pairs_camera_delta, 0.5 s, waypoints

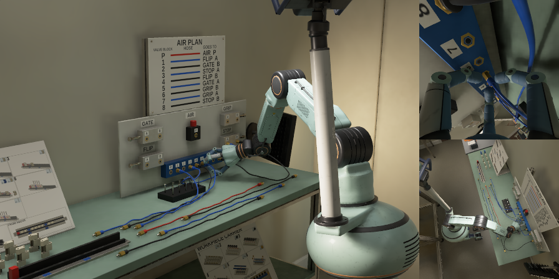R -16 100 2330, -89 32 32, -1 69 -73, 24, tips 0 -21 133, 17 10 132, -17 10 133. Base. Camera 659, 1 -98 -21

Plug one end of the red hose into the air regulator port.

position x=+72 y=-48 z=-48 rotation rx=-7.5 ry=+29.0 rz=-13.2 grip=-1 thumb thumb_x=+0 thumb_y=+2 thumb_z=+0 index index_x=+0 index_y=+0 index_z=+0 middle middle_x=-1 middle_y=-1 middle_z=+0 | base forward=+0 left=+0 turn_left=+0.0
